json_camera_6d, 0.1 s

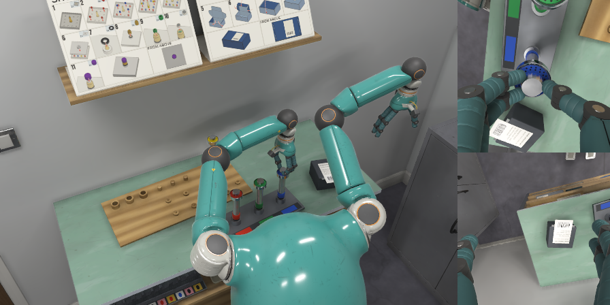R 576 -86 1541, 1 74 67, -96 18 -19, 126, tips 0 -75 146, 12 74 147, -12 74 147. L 206 59 1699, 1 74 67, -62 -52 59, 17, tips 0 18 145, 12 -17 147, -12 -17 147. Base. Camera 1376, -1 -74 -67
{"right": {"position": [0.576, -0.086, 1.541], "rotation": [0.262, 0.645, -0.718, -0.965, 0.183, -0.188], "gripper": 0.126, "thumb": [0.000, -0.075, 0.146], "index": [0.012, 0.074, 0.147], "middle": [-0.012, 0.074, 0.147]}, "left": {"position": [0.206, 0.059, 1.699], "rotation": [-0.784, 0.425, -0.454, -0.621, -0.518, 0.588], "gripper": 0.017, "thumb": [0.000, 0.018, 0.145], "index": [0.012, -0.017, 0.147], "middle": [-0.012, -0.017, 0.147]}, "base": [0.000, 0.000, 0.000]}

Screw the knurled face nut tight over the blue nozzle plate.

{"right": {"position": [0.576, -0.086, 1.541], "rotation": [0.262, 0.645, -0.718, -0.965, 0.183, -0.188], "gripper": 0.126, "thumb": [0.000, -0.075, 0.146], "index": [0.012, 0.074, 0.147], "middle": [-0.012, 0.074, 0.147]}, "left": {"position": [0.207, 0.059, 1.699], "rotation": [-0.978, 0.149, -0.143, -0.206, -0.657, 0.725], "gripper": 0.002, "thumb": [0.000, 0.005, 0.140], "index": [0.012, -0.005, 0.143], "middle": [-0.012, -0.007, 0.143]}, "base": [0.000, 0.000, 0.000]}
